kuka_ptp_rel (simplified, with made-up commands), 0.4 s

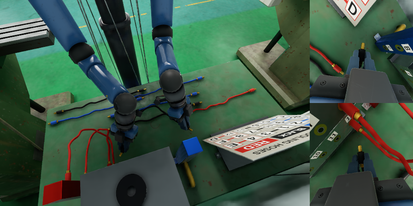R joints -25 12 82 -26 -81 63, 561 -101 69, 39 -30 -87, -60 -80 0, 16. L joints -13 6 99 -17 -81 53, 555 173 109, 43 19 -88, 63 -76 14, 15. Torso joints 806. Base. Camera 727 11 667, -49 11 -87, 28 96 -4

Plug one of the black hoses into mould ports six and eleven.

R: PTP_REL {A1 3.31, A2 -1.49, A3 1.42, A4 5.95, A5 7.95, A6 -18.27}
R: GRIP(0.4)
L: PTP_REL {A1 -4.01, A2 1.76, A3 -1.72, A4 6.67, A5 5.08, A6 -10.61}
L: GRIP(0.4)
